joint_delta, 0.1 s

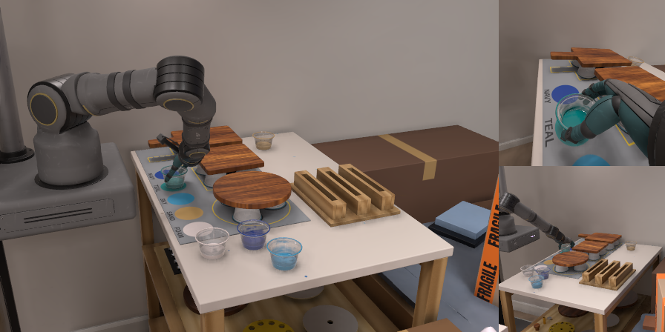R joints 42 73 53 123 -9 8 -43, 328 233 43, -45 38 -80, 64 76 0, 59, tips 12 3 105, 20 74 105, 5 74 105. Torso joints 590. Base. Camera 53 -1080 616, 33 86 -38, 94 -35 0

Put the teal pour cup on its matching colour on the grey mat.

R496508494495497497496485t500505500i500497500m500496500 B500500500
